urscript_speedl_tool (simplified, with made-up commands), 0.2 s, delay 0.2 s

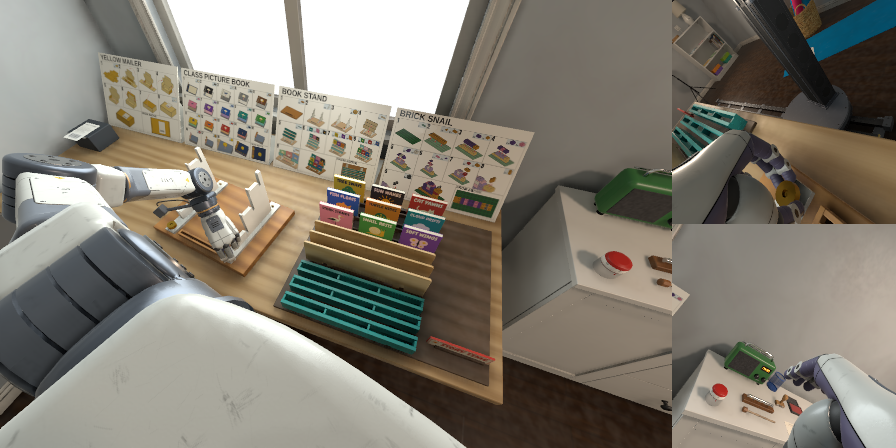R 594 372 47, 32 85 42, 50 -53 68, 96, tips 15 -12 123, 21 106 124, 4 106 125, -13 107 122, -28 104 102. L -326 699 428, 1 100 0, -56 0 83, 19, tips 18 -29 124, 23 -63 125, 6 -64 125, -10 -40 60, -21 -39 55. Base. Head 37 52. Camera 750, 0 79 61, 100 0 0

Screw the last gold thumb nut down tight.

right: speedl(in_tool([0.000, 0.000, 0.000, 0.00, 0.00, 0.00]), a=5)
right: rq_move(0)
right: set_thumb([0.000, 0.000, 0.000])
right: set_index([0.000, 0.000, 0.000])
right: set_middle([0.000, 0.000, 0.000])
right: set_ring([0.000, 0.000, 0.000])
right: set_little([0.000, 0.000, 0.000])
left: speedl(in_tool([-0.004, 0.000, -0.001, -0.01, 0.02, -0.87]), a=5)
left: rq_move(195)
left: set_thumb([0.001, 0.043, 0.004])
left: set_index([0.002, -0.022, 0.004])
left: set_middle([0.000, -0.028, 0.001])
left: set_ring([0.000, 0.000, 0.000])
left: set_little([-0.002, 0.001, 0.006])
set_base([0.000, 0.000, 0.00])
set_head([0.00, 0.00])
